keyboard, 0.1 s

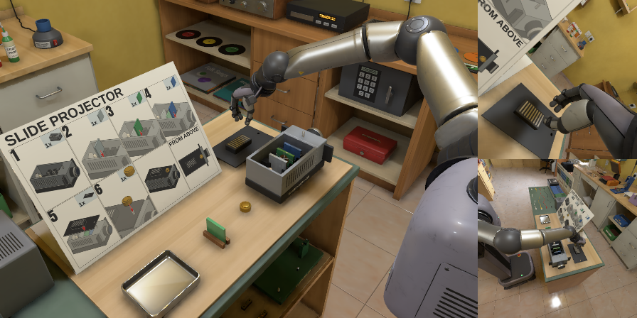R 9 571 902, 0 100 1, -70 -1 71, 18, tips 13 24 105, 20 55 105, 5 54 105, -8 34 56. Base. Camera 1483, 0 62 79, 100 0 0

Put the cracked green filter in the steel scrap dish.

> d5 r3 s6 e4 x5 thumb 0 2 0
